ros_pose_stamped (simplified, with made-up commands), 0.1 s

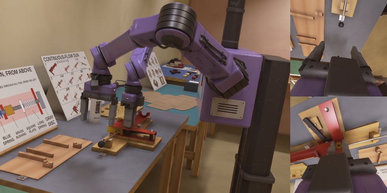R 381 -25 79, 0 0 -100, 30 95 0, 22. L 460 210 145, -1 -1 -100, -98 19 0, 87. Base. Camera 228 1367 492, 7 -98 -21, -99 -10 12
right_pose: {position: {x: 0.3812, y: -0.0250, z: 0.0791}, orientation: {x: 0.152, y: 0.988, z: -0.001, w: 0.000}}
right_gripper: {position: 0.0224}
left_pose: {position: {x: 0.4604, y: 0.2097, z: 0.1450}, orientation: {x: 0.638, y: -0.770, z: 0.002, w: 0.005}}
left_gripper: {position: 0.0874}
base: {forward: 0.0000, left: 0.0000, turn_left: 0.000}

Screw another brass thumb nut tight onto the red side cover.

right_pose: {position: {x: 0.3812, y: -0.0251, z: 0.0781}, orientation: {x: 0.430, y: 0.903, z: -0.002, w: 0.000}}
right_gripper: {position: 0.0151}
left_pose: {position: {x: 0.4606, y: 0.2100, z: 0.1449}, orientation: {x: 0.638, y: -0.770, z: 0.002, w: 0.005}}
